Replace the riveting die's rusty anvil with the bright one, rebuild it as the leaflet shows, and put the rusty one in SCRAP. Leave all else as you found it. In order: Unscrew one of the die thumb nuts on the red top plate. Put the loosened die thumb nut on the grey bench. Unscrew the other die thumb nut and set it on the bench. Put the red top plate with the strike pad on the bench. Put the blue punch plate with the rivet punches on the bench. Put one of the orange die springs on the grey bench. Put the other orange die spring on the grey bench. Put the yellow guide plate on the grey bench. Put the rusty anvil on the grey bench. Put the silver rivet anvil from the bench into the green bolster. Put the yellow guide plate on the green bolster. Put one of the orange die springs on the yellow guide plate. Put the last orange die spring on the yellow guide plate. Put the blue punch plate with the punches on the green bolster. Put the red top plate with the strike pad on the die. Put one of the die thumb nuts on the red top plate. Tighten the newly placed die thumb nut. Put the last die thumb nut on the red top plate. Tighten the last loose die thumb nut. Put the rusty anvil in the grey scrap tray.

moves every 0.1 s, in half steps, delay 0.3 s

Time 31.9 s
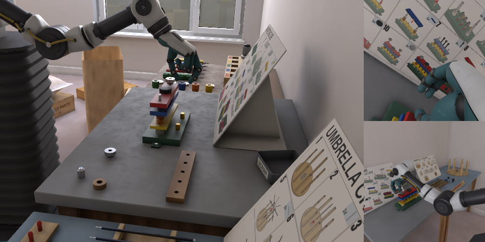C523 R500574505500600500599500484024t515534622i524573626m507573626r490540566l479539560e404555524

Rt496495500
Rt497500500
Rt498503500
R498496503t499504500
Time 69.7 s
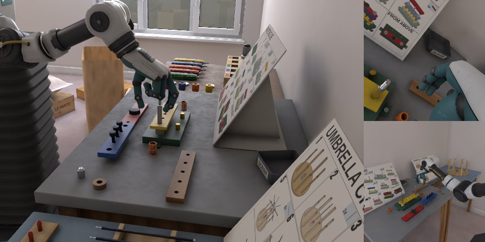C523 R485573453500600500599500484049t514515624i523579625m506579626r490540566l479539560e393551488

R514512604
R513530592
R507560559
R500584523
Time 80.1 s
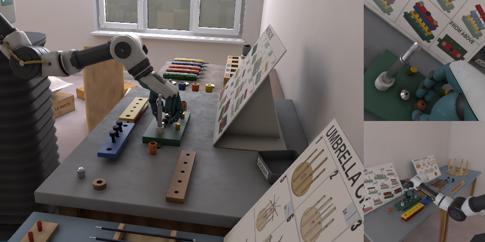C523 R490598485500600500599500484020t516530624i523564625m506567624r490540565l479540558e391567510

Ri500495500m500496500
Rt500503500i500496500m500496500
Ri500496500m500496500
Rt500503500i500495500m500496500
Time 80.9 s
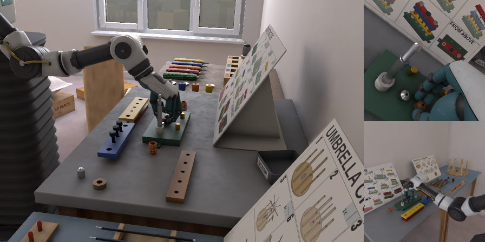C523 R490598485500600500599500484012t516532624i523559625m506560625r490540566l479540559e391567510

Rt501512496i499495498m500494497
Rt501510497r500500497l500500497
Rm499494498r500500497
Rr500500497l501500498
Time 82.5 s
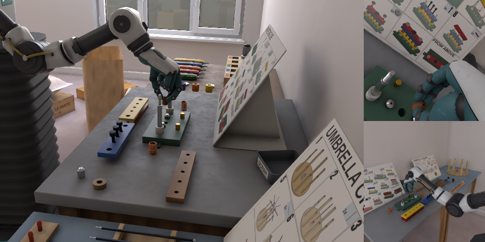C523 R490582485500600500599500484008t516534623i524556625m506559625r490541557l478542552e395562508

R461476402
R458486395
R457492397
R459496401
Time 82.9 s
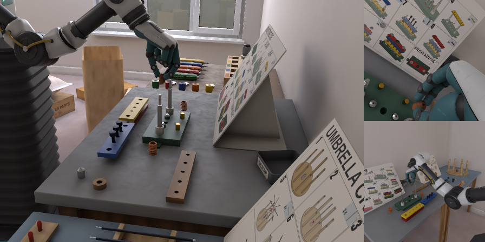C523 R487563478500600500599500484008t516534623i524556625m506559625r490542556l478542551e398555501

R460502399
R461512402t500508498i499497499m500495498r499501500
R461528405
R463546409t500510498i499496499m500494498
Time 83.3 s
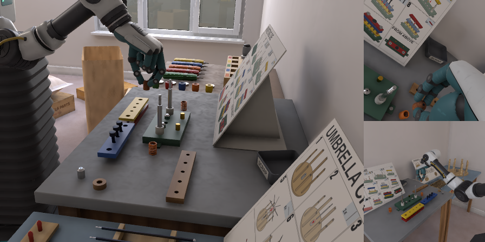C523 R478562455500600500599500484008t516534623i524556625m506559625r490542556l478542551e389551484

R469568427t500510497m500494497
R477582446t500511497i499495499m500493497
R483596466
R489600481
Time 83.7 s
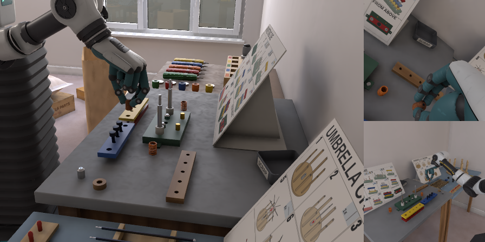C523 R472567437499600500599501484008t516534624i524556625m506559625r490543556l478542551e381548473

R494590495
R496572502
R498544503
R498524503
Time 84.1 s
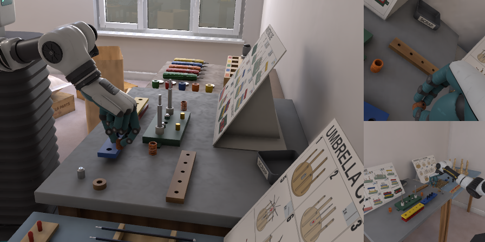C523 R467586426499600501599501484007t516535624i524555625m506559625r490543556l478542551e377550472

R498506503
hold
hold
hold
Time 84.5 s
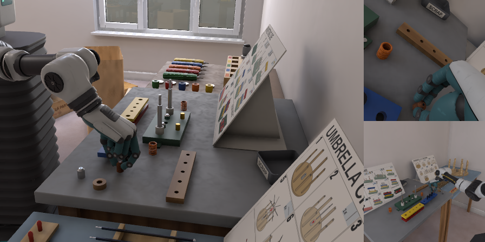C523 R467601425500600500599501484007t516535624i524555625m506559625r490543556l478542551e378553475

Rt500505498i499498499m500496498
Rt501500500i500500501m500499500
Rt500498500i500502500m500502500
Rt500496500i500504500m500505500
Rt499492500i501512499m500509500r500499502l500499501
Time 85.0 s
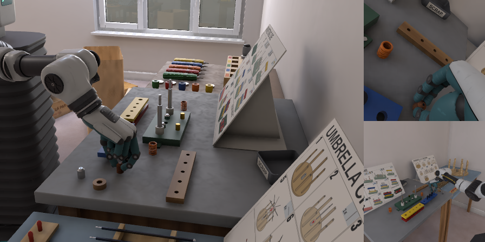C523 R467601426500600500599500484007t516535624i524555625m506559625r490543556l478542551e378553475

Ri500511500m500507500r500499504l501497503
Rt500497500i500507500l501498505
R496496502r500499506
R496482502
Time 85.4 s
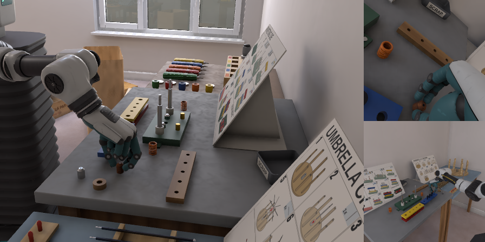C523 R467601426500600500599500484014t516531624i524558626m506562625r490543556l478542551e378553475

R499454502r500499504l500500502
R493428499r500500502
R484414498r500500502l500500502
R473426496500508500500t500497500i500503500m500502500
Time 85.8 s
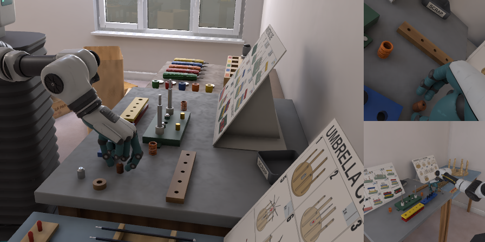C523 R467600426500600500599500484026t515526624i524568625m506568625r490541563l478539556e378553474

R468450495500522500500l501500502
R463470491500534500500m500502500
R458482489500538500500
R453490488500538500500
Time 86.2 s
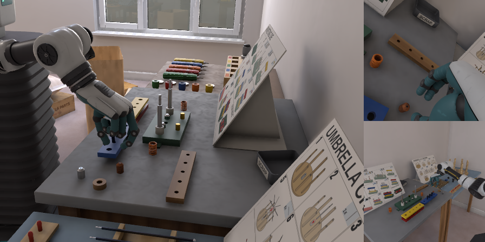C523 R465585425500600500598500482027t515526624i524568625m506568625r490541566l478539558e373550469

R453498488500538500500
R458506489500536500500
R462514490500532500500
R468528492500524500500
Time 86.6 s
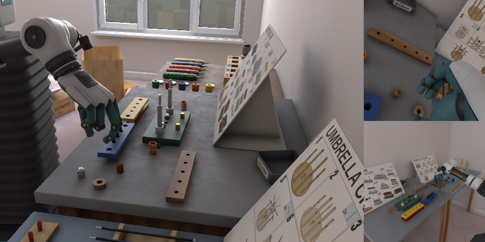C523 R456582422500600499590500457032t515523624i524571625m506570625r490541566l479539559e362551464

R475544496500512500500
R484542498
R492522501
hold
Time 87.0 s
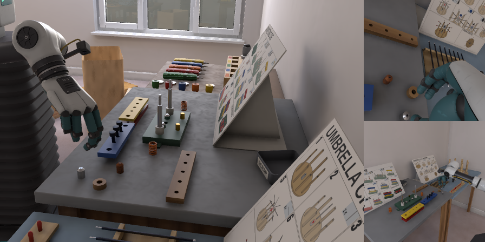C523 R449584420500600499579500439032t515523624i524571625m506570625r490541566l479539559e353550461

hold
hold
R498512499t500502500i499498500m500499500
R498530499t500507499i499496499m500497499r500500498l500500499
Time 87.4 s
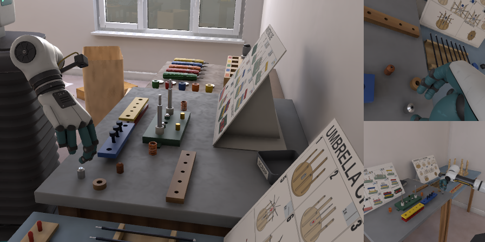C523 R447592419500600500577500437032t515523624i524571625m506570625r490541566l479539559e351552461

R499544502t500502500i500499500m500499500r500499500l501500500
R500544503t500505499i500497499m500497499r500500499l500500499
R499528502500500500500t500499500i500501500m500500501r500500501l500500501
R499506502t500504500i500498500m500498500r500500499l500500499
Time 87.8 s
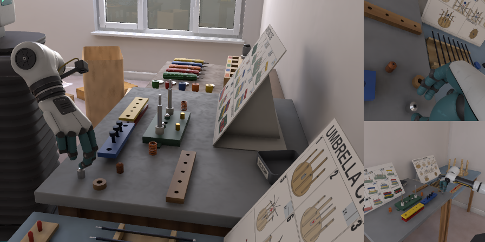C523 R447595419500600500577500437028t515526624i523569625m506569625r490541566l479539559e351554462

Rt500499500i500501500m500501500r500500501l500500501
Rt500505499i500498500m500498499r500500498l500500499
Rt500502501i500497501m500496501r500500501l500500501
Rt500501501m500497501
Rt500501501i500496500m500496500
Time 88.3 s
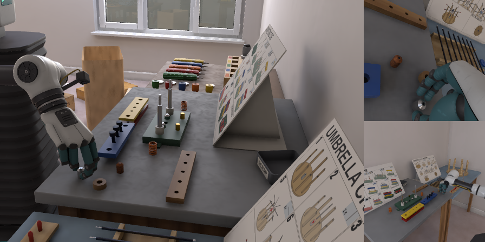C523 R447601419500600500577500437022t515530624i523567625m506567625r490540565l479539559e353557465

Rt500503501i500494500m500495500
Rt500504500i500494500m500495500
Rt500505500i500494500m500495500
Rt500503499i500498499m500499499
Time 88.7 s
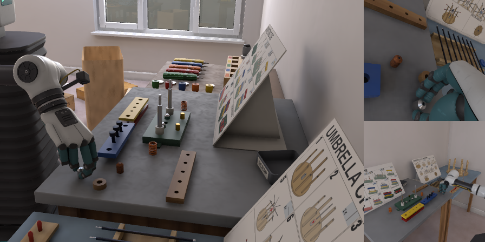C523 R447601419500600500577500437017t515531624i523564626m506564625r490540566l478539560e353557465

Rt500508497i499497498m500498498r500500498l501500499
Rt501513496i499495498m500496498r500500497l501500497
Rt501513496i499494498m500494498r500500497
Rr500500497l501501497
